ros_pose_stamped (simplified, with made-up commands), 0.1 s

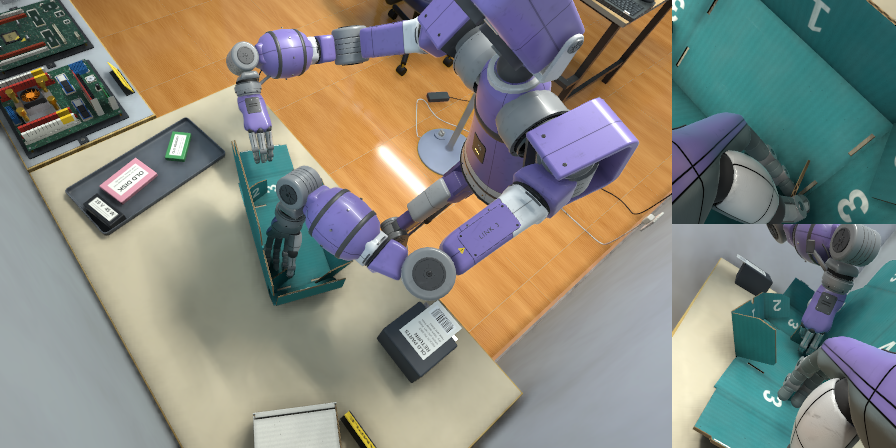R 497 -240 54, 2 28 -96, 7 96 28, 54, tips 15 14 125, 21 82 126, 4 84 125, -12 88 122. L 550 102 56, 31 73 -61, -5 66 75, 27, tips 25 -40 124, 19 -61 126, 9 -103 127, -12 -107 122. Base. Camera 667 467 960, -26 -42 -87, -93 35 10
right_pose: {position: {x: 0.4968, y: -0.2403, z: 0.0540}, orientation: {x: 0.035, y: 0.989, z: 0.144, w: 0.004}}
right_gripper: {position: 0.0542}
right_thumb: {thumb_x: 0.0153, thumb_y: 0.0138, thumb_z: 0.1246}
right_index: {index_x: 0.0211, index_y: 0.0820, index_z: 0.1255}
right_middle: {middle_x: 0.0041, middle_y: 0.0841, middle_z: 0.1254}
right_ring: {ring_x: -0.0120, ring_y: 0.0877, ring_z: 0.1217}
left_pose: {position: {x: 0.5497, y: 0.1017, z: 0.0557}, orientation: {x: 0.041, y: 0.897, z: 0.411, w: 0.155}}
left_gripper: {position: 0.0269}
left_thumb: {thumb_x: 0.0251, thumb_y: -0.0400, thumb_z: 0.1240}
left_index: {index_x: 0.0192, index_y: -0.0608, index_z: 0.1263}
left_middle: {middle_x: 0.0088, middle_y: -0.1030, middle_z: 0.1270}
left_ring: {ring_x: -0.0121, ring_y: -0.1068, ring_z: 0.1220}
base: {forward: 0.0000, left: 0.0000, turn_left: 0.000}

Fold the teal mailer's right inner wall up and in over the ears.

right_pose: {position: {x: 0.4987, y: -0.2375, z: 0.0311}, orientation: {x: 0.034, y: 0.987, z: 0.155, w: 0.003}}
right_gripper: {position: 0.0642}
right_thumb: {thumb_x: 0.0147, thumb_y: 0.0067, thumb_z: 0.1242}
right_index: {index_x: 0.0211, index_y: 0.0861, index_z: 0.1253}
right_middle: {middle_x: 0.0041, middle_y: 0.0863, middle_z: 0.1251}
right_ring: {ring_x: -0.0121, ring_y: 0.0884, ring_z: 0.1216}
left_pose: {position: {x: 0.5500, y: 0.1120, z: 0.0434}, orientation: {x: 0.046, y: 0.886, z: 0.440, w: 0.139}}
left_gripper: {position: 0.0122}
left_thumb: {thumb_x: 0.0195, thumb_y: -0.0787, thumb_z: 0.1017}
left_index: {index_x: 0.0191, index_y: -0.0271, index_z: 0.1091}
left_middle: {middle_x: 0.0119, middle_y: -0.1155, middle_z: 0.1246}
left_ring: {ring_x: -0.0121, ring_y: -0.1070, ring_z: 0.1219}
